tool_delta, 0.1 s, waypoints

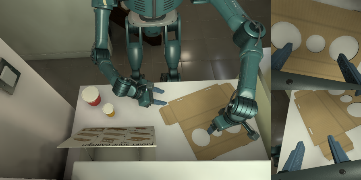R 59 706 342, 79 61 5, 9 -3 -100, 49. L 297 743 209, 0 100 -1, -94 0 -34, 95. Base. Camera 802, -8 88 48, 100 9 0

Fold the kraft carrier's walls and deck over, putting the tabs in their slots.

R524538594524485483500 L500500500500500499500 B500500500
